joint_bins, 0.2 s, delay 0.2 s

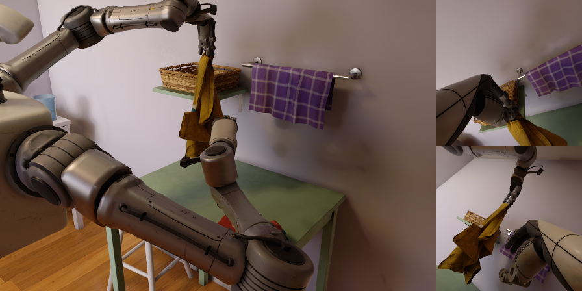R joints 21 73 -37 131 -34 -24 105, 569 -187 292, 67 48 -56, 50 27 82, 42, tips 14 22 134, 25 80 136, 7 79 135, -11 81 132. L joints 114 32 -73 89 65 -103 94, 698 -26 514, 24 9 -97, -91 -33 -26, 0, tips 18 -47 134, 27 -54 136, 7 -59 136, -11 -51 132. Torso joints 657. Base. Camera -204 -814 662, 72 59 -36, 64 -77 0

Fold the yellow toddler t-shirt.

130 114 125 134 136 101 132 102 128 128 128 128 128 128 128 128 128 128 128 128 128 128 128 128 128 128 128 0 128 128 128 128 128 128 128 128 128 128 128 128 128 128 128 128
